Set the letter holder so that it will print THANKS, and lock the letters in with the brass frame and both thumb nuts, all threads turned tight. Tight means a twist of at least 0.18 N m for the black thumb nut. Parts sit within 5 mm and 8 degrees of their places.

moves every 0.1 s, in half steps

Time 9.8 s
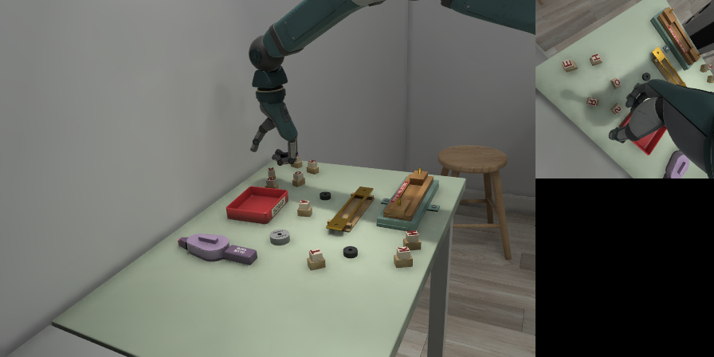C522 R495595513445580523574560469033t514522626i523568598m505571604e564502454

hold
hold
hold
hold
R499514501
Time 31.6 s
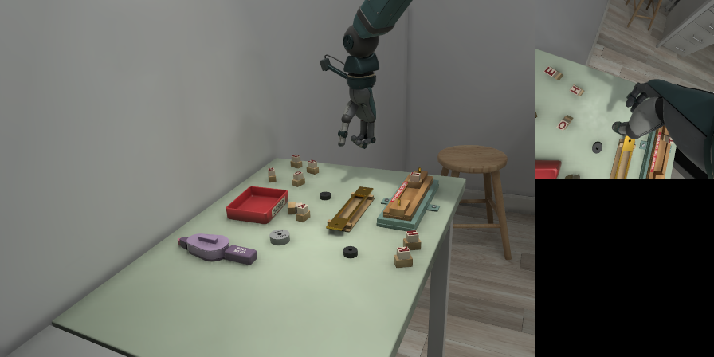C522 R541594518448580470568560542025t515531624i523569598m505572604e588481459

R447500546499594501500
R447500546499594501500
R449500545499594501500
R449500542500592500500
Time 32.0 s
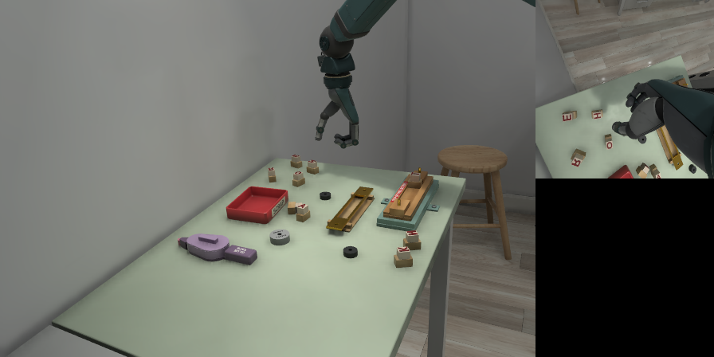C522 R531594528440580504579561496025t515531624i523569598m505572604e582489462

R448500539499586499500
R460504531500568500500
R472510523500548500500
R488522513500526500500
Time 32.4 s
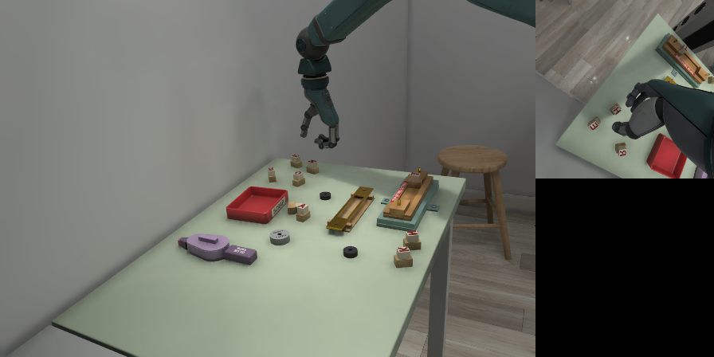C522 R522595537452580536564560452025t515531624i523569598m505572604e576500465

R496536504
R500534500
R500522500
hold
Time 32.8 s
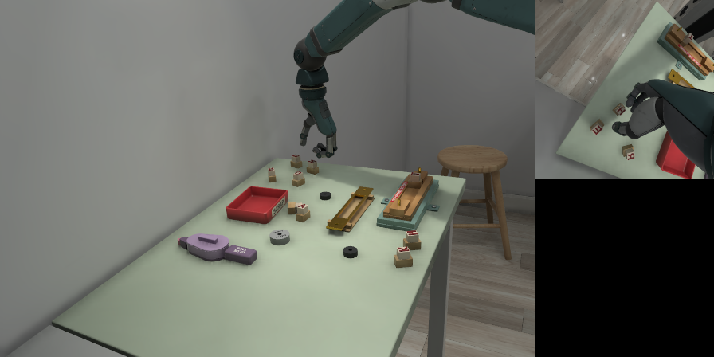C522 R521601538453580538562560450025t515531624i523569598m505572604e575504466

hold
R500500500
hold
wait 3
R499508499
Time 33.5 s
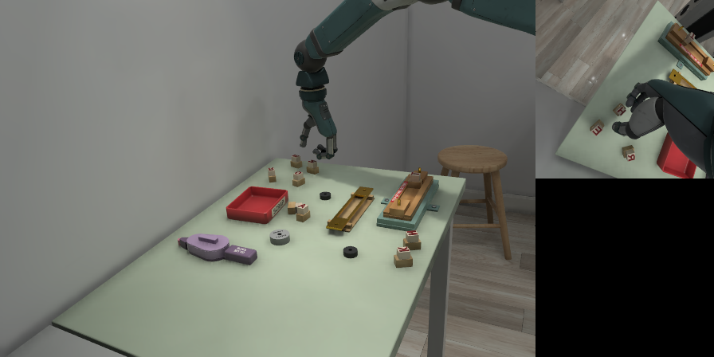C522 R521602538453580538562560450025t515531624i523569598m505572604e575505466

R499520499
R499536499
R499546499
R500542500
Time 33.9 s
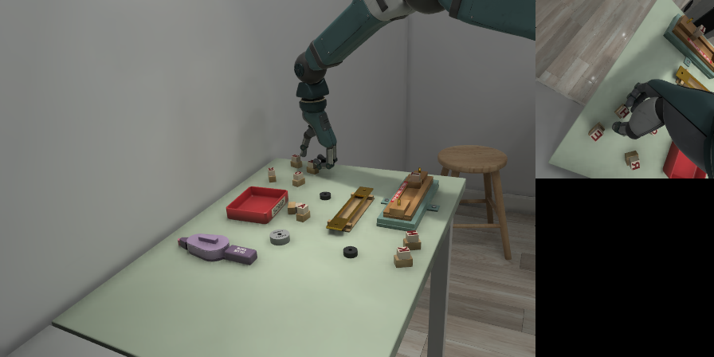C522 R521608537453580538562560450025t515531624i523569598m505572604e574508467

R500528500
R500512500
hold
hold
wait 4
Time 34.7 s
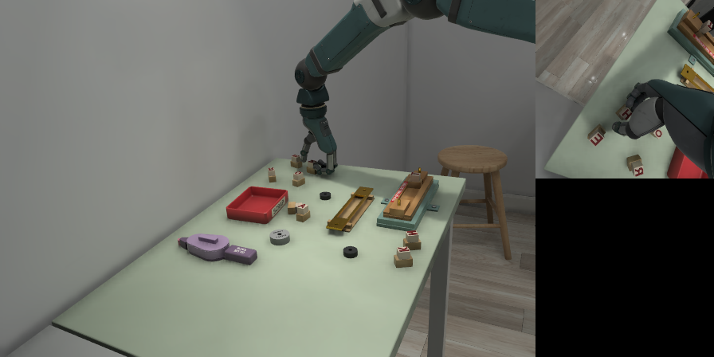C522 R521612537453580538562560450025t515531624i523569598m505572604e573511468

Rt501516497
hold
hold
hold
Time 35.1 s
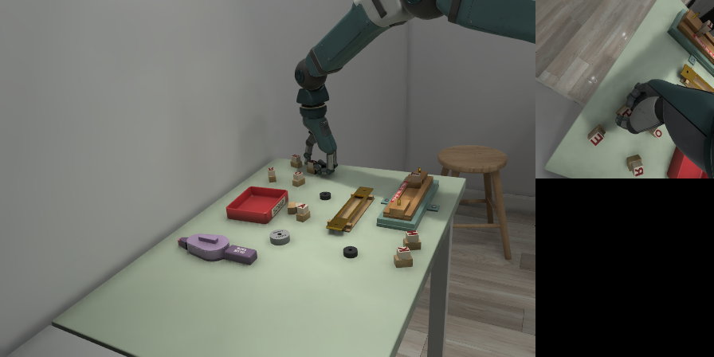C522 R521612537453580538562560450012t516545622i523570598m505572604e573511468

Rt501506499
R500502500t501508498i500499500m500499500
Rt502511496
Rt502512495
Rt502513494
Rt501512494
hold
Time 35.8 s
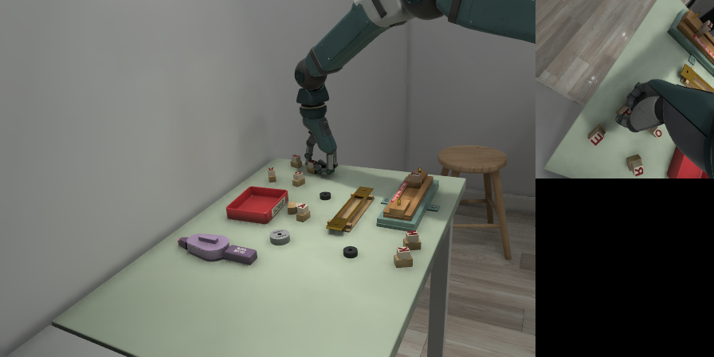C522 R521612537453580538562560450010t517546622i523570598m505573604e573511468

hold
R500494500
R500486500
R500480500
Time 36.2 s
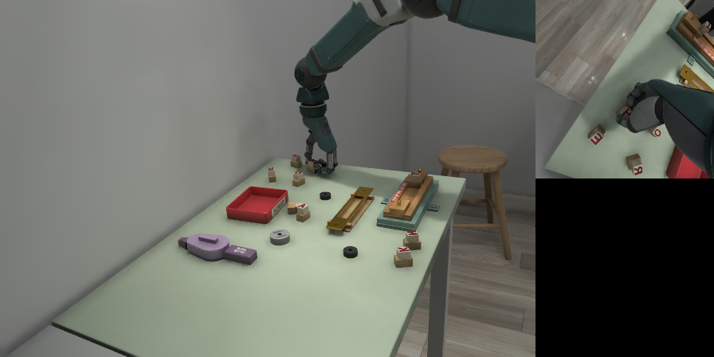C522 R521611537453580537562560450010t517546622i523571598m505573604e573510467

R500480500
R500488500
R500496500
hold
hold
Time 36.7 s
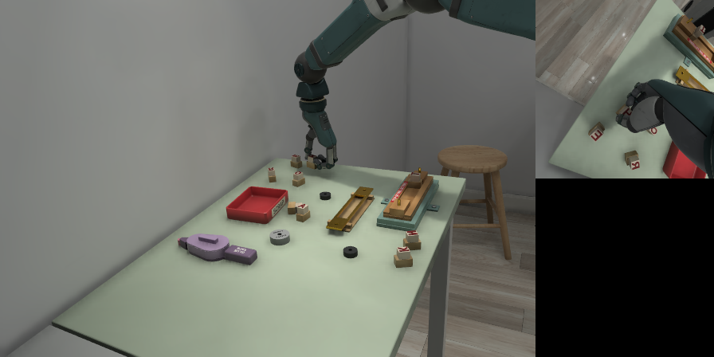C522 R521608537453580538562560450010t517546622i523571598m505573604e574508467

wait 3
R500486500
R501468499
R504442496500496500500
R510428493500486500500
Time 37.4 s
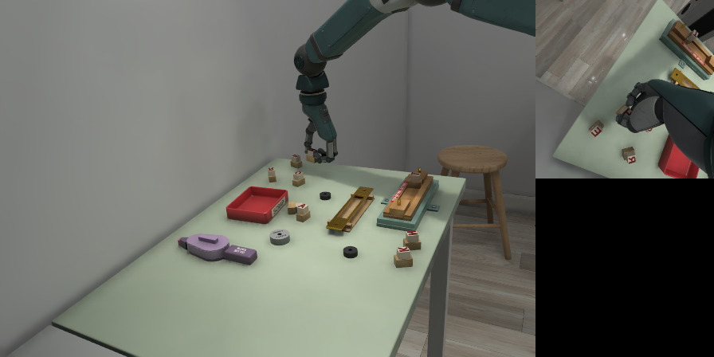C522 R521602537453580537563560450010t517546622i523571598m505573604e575504466

R521442481499460499500
R533470468499436499500
R546490458497420500500
R549498452496410499500
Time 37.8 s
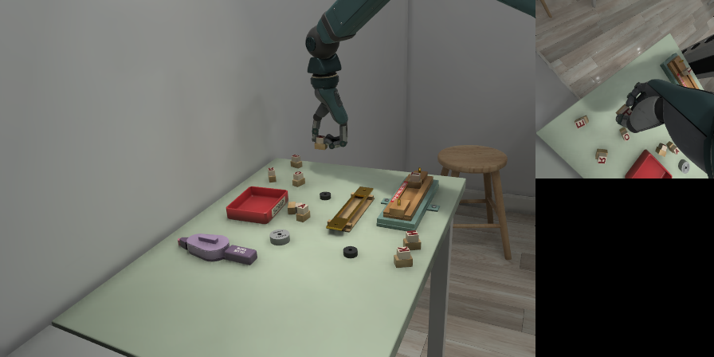C522 R527594530442580515577560479010t517546622i523571598m505573604e580492462

R550500451496406499500
R550500451494406500500
R548500449494408500500
R550500448494406500500
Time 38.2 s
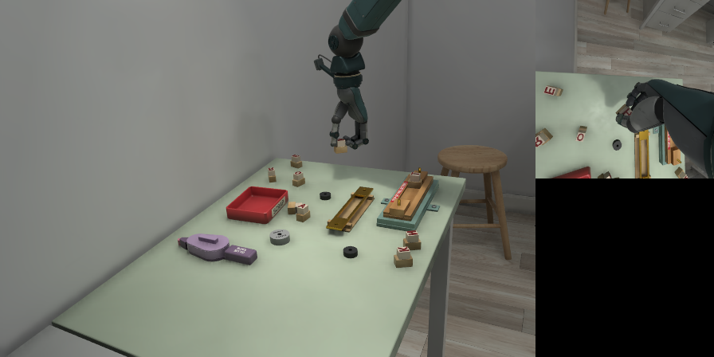C522 R538594518446580474575560530010t517546622i523571598m505573604e586483460

R548500449493404502500
R547500448493404502500
R547500448494406503500
R548498447493404504500
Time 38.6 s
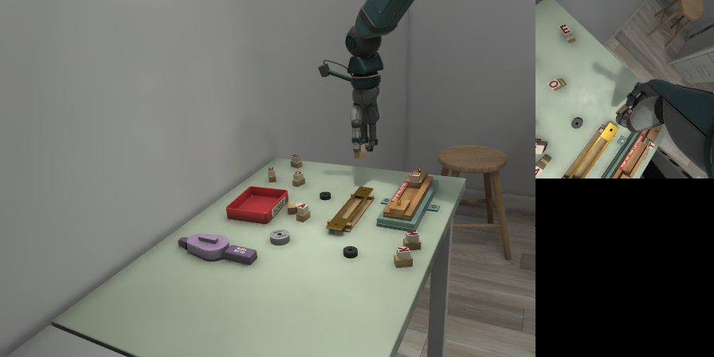C522 R549594506475578442539563567010t517546622i523571598m505573604e590478457

R550498448493402504500
R547500448493402504500
R547500448492400506500
R546500447492398506500
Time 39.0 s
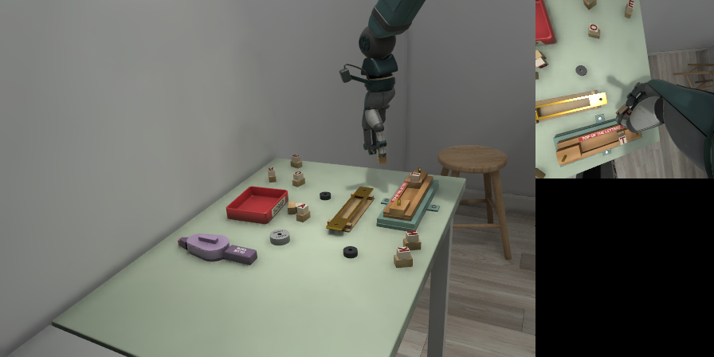C522 R561594495517575436485567573010t517546622i523571598m505573604e593474454

R546500447492398506500
R546500450492400506500
R543500452492408506500
R536502460492422506500
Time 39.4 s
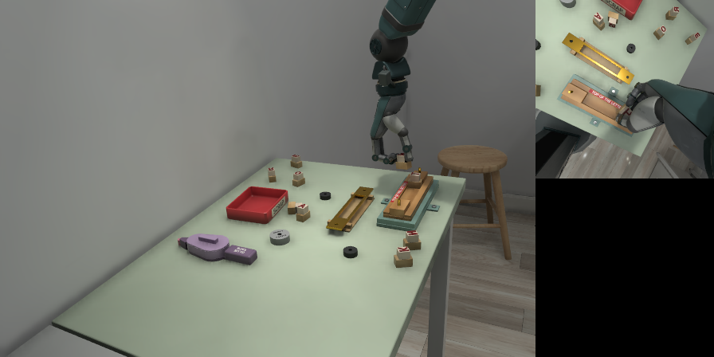C522 R571594485553573457439568541010t517546622i523571598m505573604e595469449

R522508474494448503500
R511516488496474502500
hold
R501506499500498500500
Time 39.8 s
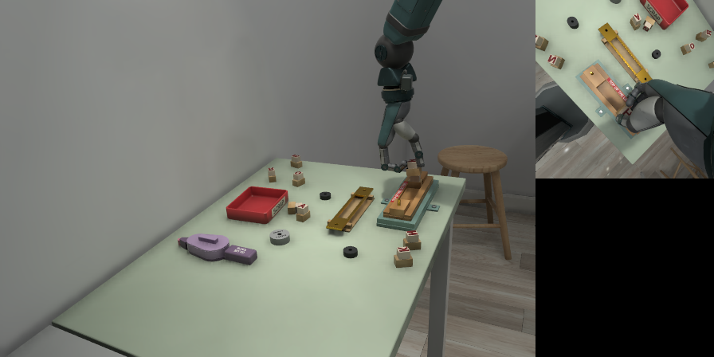C522 R575596482561573470430568523010t517546622i523571598m505573604e594469449

R500500500
hold
hold
hold
hold
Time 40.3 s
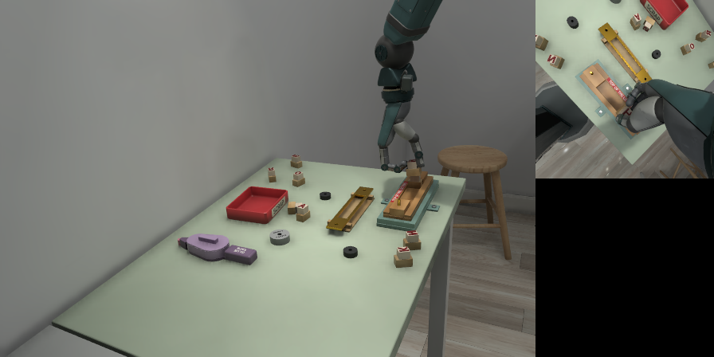C522 R575596482561573470430568523010t517546622i523571598m505573604e594469449

R500504500500496500500
R499510501500494500500
R499518501
R500526500500498500500
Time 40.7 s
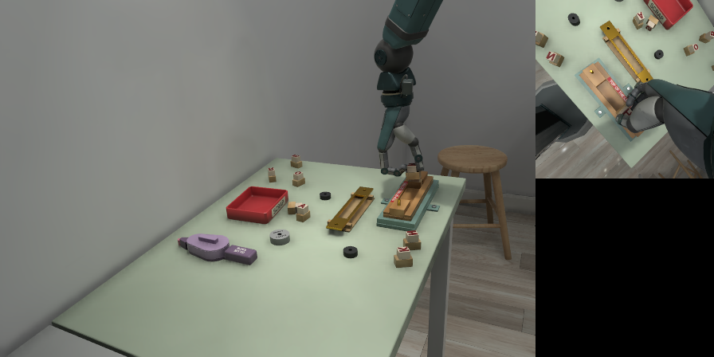C522 R575599482562573472429568521010t517546622i523571598m505573604e593470450

R500528500
R501526501
R502518504
R502510504500502500500
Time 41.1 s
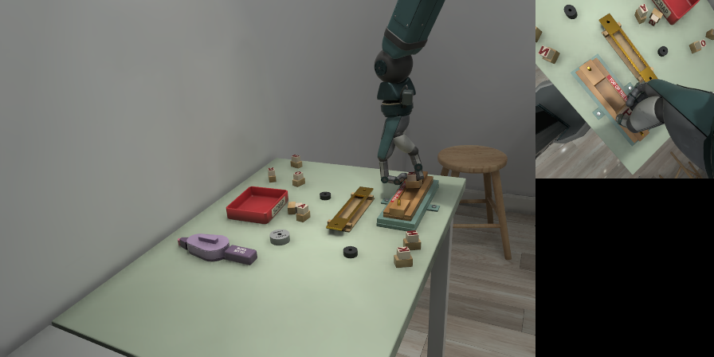C522 R575603483562573472429568520010t517546622i523571598m505573604e592473452

R499504507
R495502509500500500500
R494502506501498501500
R497500503503500503500
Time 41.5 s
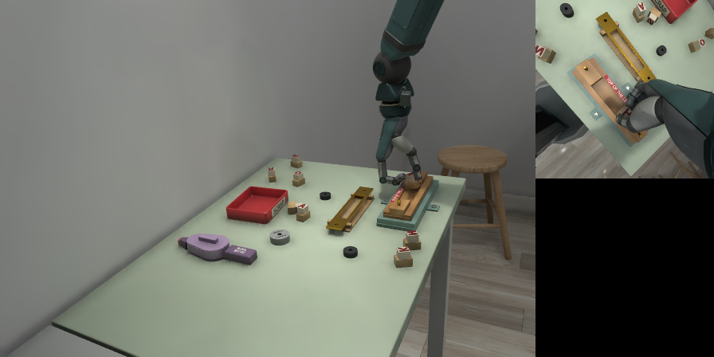C522 R574604484562573472429567521010t517546622i523571599m505572604e591474453

R499502499510500507500
R501504496519500512500t500501500
R503504494519500512500t499502499
R504504496516500510500t499503499
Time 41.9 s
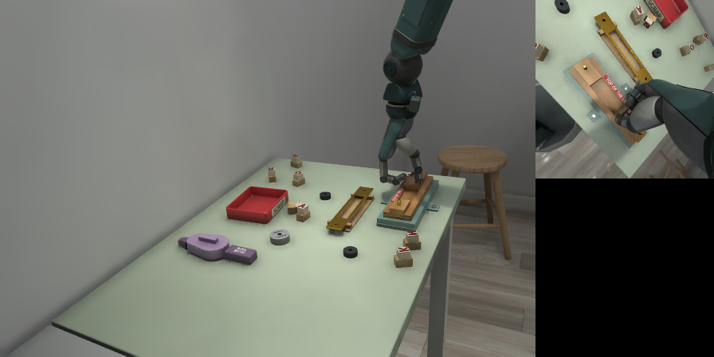C522 R574605483556580480425559528011t517545622i523569598m505572604e593471450

R504504496509500505500t498506498
R503504497506500503500t498508497
Rt499509496
hold
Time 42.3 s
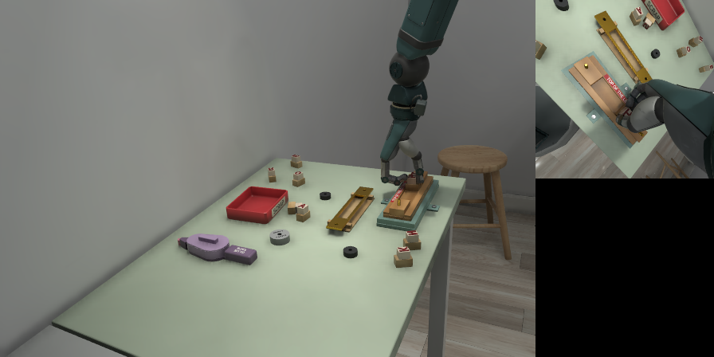C522 R575605483554582483423557530010t516546622i523569598m505572604e594469449

R500502500500500500500
hold
Rt500489503
Rt501480503
Rt503480502
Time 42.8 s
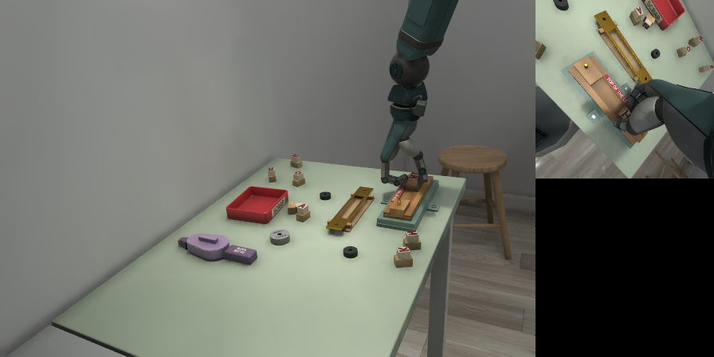C522 R575606483554582483423557530022t516534625i523569598m505571604e594470449

Rt500484501
Rt498498500m500501500
Rt498504500
Rt499506499
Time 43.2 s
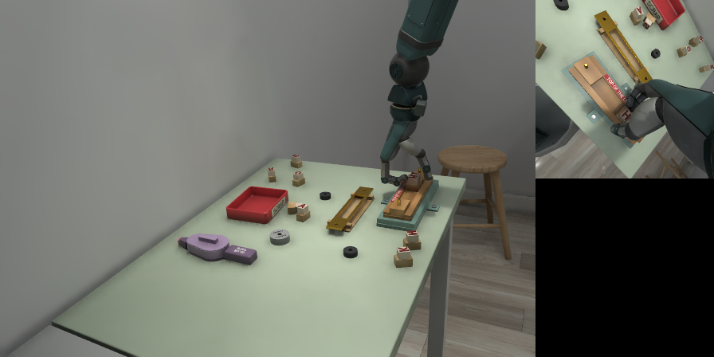C522 R575606483554582483423557530028t516528625i523569598m505572604e594470449

Rt500505499
hold
hold
R500486500
R496470502500504500500
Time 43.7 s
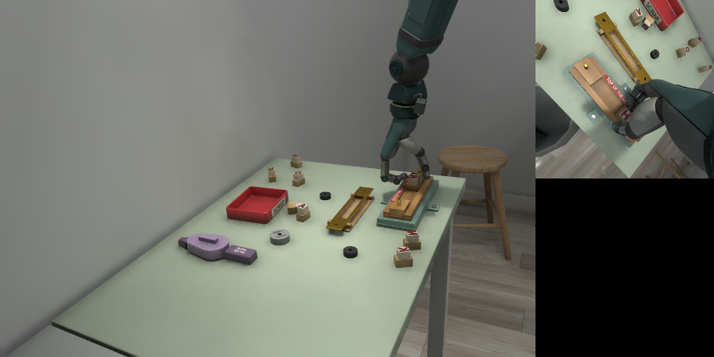C522 R575604483554582483423557530024t516531624i523569598m505572604e594469449

R482448502499516501500
R463436504499532501500
R439454506496556502500
R418482505496576502500
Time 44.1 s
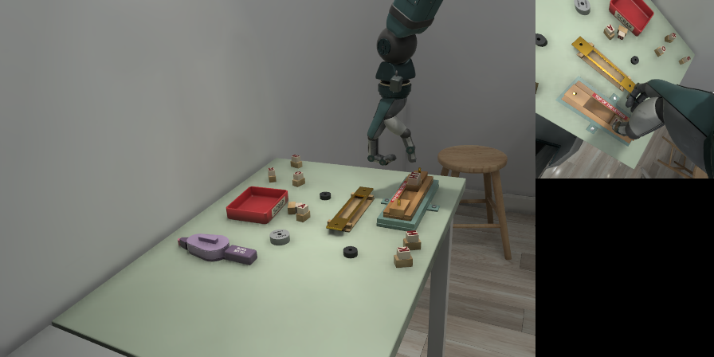C522 R568594483548583471431556546024t516531624i523569598m505572604e595465443

R405500501496584502500
R402502495496586502500
R402500489496586502500
R399500487497586500500
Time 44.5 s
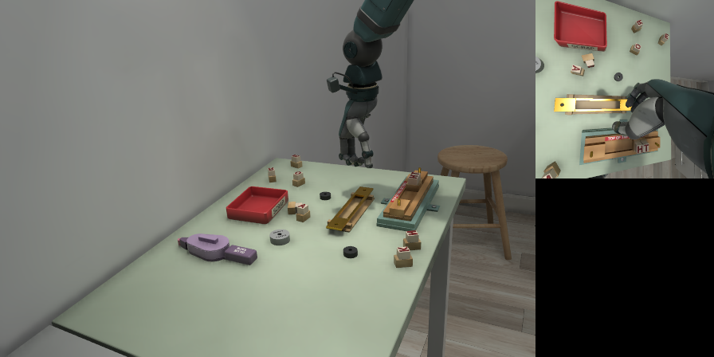C522 R546594481521581446469558575024t516531624i523569598m505572604e587469444

R398500479497584500500
R399500472497584500500
R400500468497582500500
R406500468499576499500
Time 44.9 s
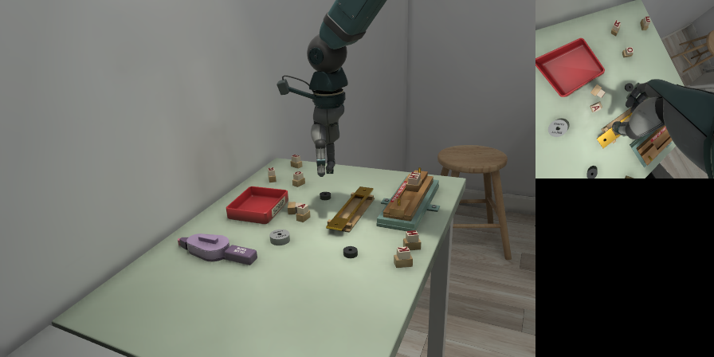C522 R521594475483580442522560577024t516531624i523569598m505572604e578473442

R423504470499562499500
R446508476500544500500
R471522486500524500500
R490534496
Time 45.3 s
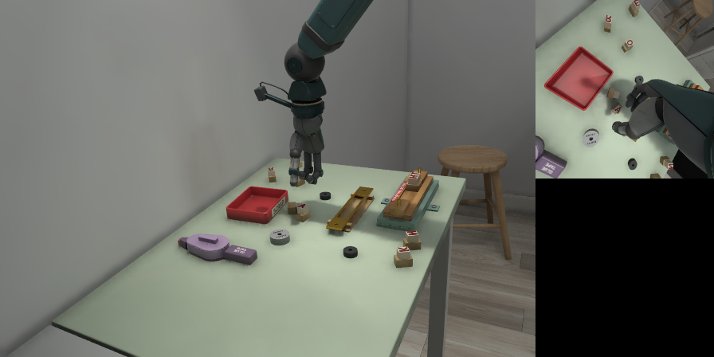C522 R511597471469580449542560568024t516531624i523569598m505572604e572477439

R500534500500502500500
R501524501
R500512500
R500504500
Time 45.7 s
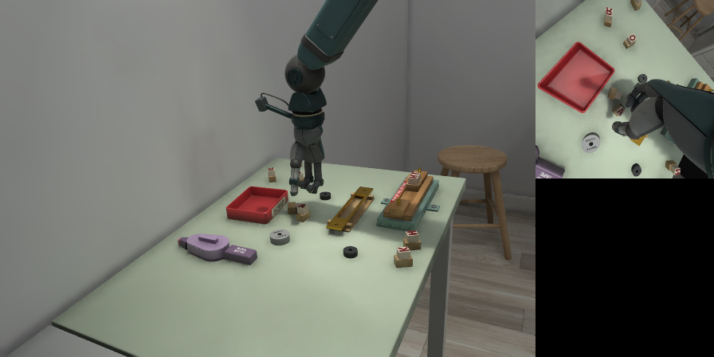C522 R511601471468580449543560568024t516531624i523569598m505572604e570480440

hold
hold
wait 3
R501508499500498500500
R501520499500496500500
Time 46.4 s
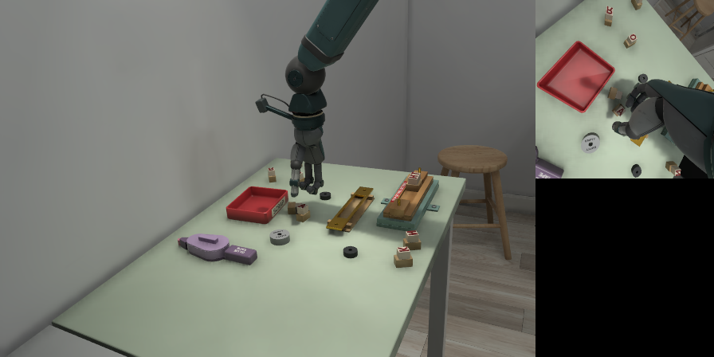C522 R511602471469580449542560568024t516531624i523569598m505572604e570480441

R501536499
R500546500
R500540500
R500528500
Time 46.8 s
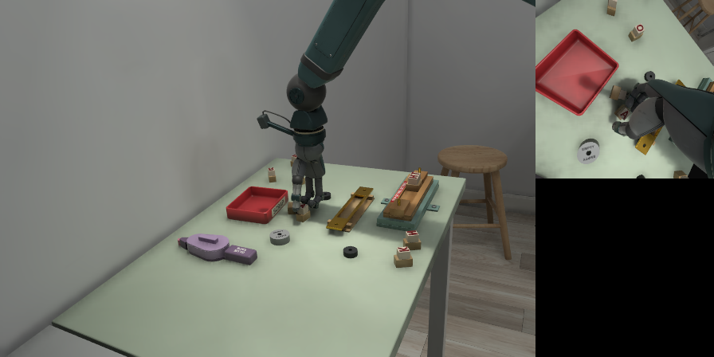C522 R511611471469580448541560568024t516531624i523569598m505572604e567485443

R500514500
hold
hold
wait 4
Rt501516498
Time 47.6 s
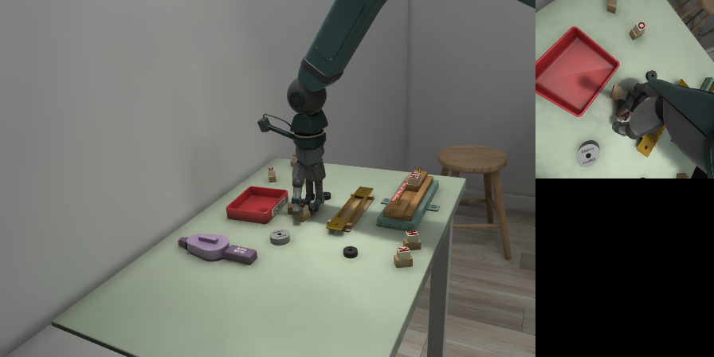C522 R511612471469580448541560568024t516532624i523569598m505572604e566486443

hold
hold
hold
Rt500506498
Rt501508496
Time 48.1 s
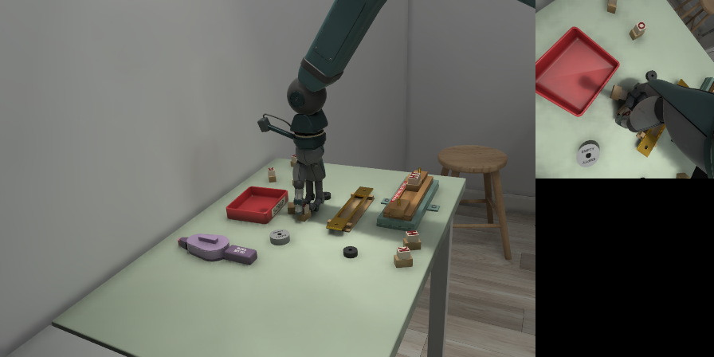C522 R511612471469580448541560568011t516545623i523569598m505573604e566486443

Rt500508496
Rt500507496m500499500
Rt500507496
Rt501509495i500499500
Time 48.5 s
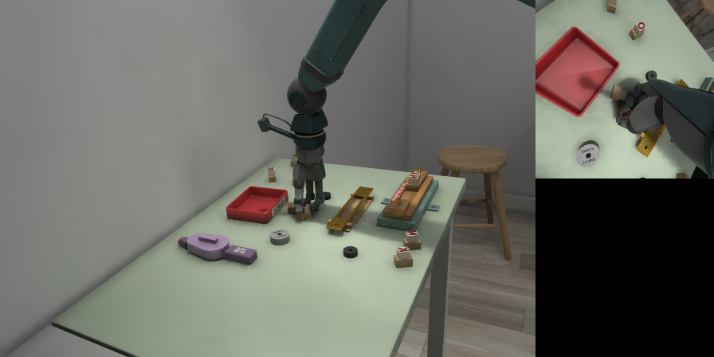C522 R511612471469580448541560568011t516546622i523570598m505573604e566486443

hold
hold
R499484499
R500464500
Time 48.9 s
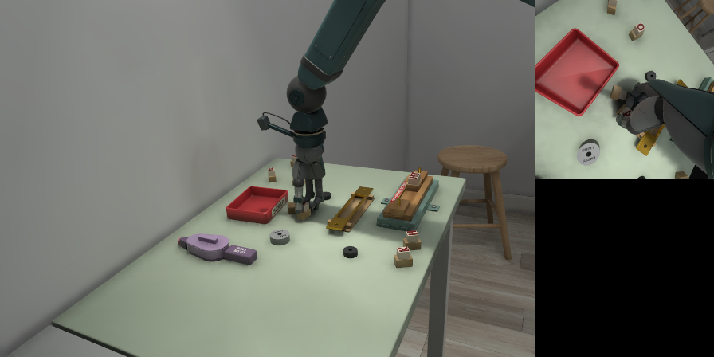C522 R511610471469580448541560568011t516546621i523570598m505573604e567485443

R503436500500498500500
R509418503500494500500
R530428509499476499500
R554452519497456497500
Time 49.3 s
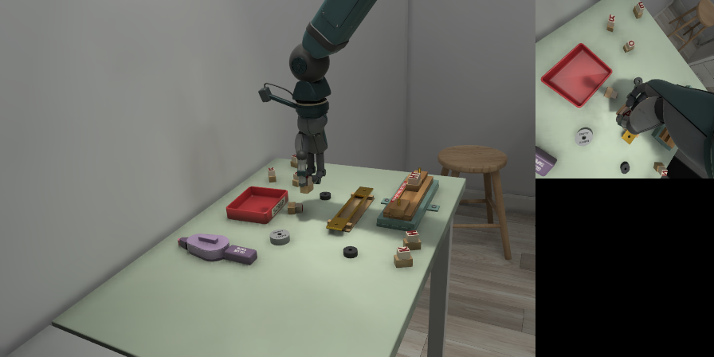C522 R515595472475580445533560573011t516546621i523570598m505573604e573477440

R580478527496438496500
R595492528494424497500
R601500522493418499500
R602500518493414499500
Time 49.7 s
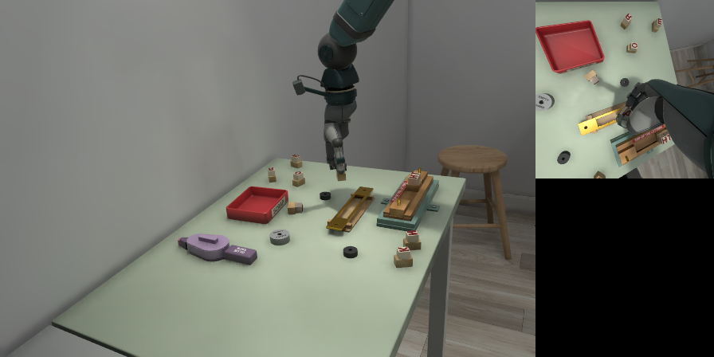C522 R536593477509578438493563577011t516546621i523570598m505573604e581473443

R602500512490414499500
R601500508489412500500
R598500502490412502500
R595500497489412503500
